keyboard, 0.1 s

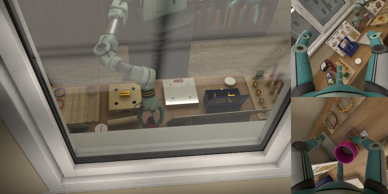R 10 1197 787, 14 88 -46, -26 48 84, 78, tips 0 -50 146, 38 25 146, -38 26 146. L 474 944 1295, -47 7 -88, -87 15 48, 142, tips 0 82 147, 71 -41 147, -71 -41 147. Base. Camera 1294, -2 78 62, 100 2 0

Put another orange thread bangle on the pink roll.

R> z5 index 2 0 0 middle -2 1 0
